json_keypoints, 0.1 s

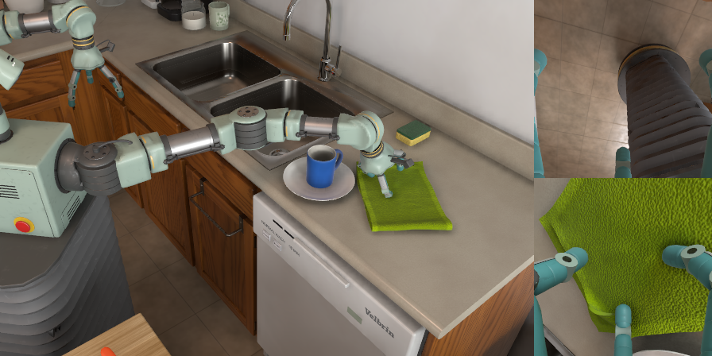R 314 -898 33, 36 -38 -85, -45 73 -51, 77, tips 0 -45 147, 43 24 146, -39 23 147. L 489 -13 130, 0 0 -100, 0 -100 0, 142, tips 0 82 147, 71 -41 147, -71 -41 147. Camera -858 -703 936, 78 9 -62, 12 -99 1
{"right": {"points": [270.5, -853.0, 135.1, 335.6, -933.7, 57.7, 292.1, -862.8, 7.9], "thumb": [0.0, -45.2, 146.8], "index": [42.7, 24.1, 145.8], "middle": [-39.0, 22.7, 146.8]}, "left": {"points": [489.0, -13.4, 249.7, 488.9, -94.3, 129.6, 488.6, 67.8, 129.8], "thumb": [0.0, 82.0, 146.6], "index": [71.1, -41.0, 146.5], "middle": [-71.1, -41.0, 146.5]}}

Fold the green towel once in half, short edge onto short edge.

{"right": {"points": [273.7, -853.3, 133.2, 342.6, -940.3, 60.1, 291.3, -856.5, 1.5], "thumb": [0.0, -50.2, 146.8], "index": [55.7, 37.1, 145.8], "middle": [-44.0, 25.8, 146.8]}, "left": {"points": [489.0, -13.9, 249.6, 489.0, -94.8, 129.5, 488.8, 67.3, 129.7]}}
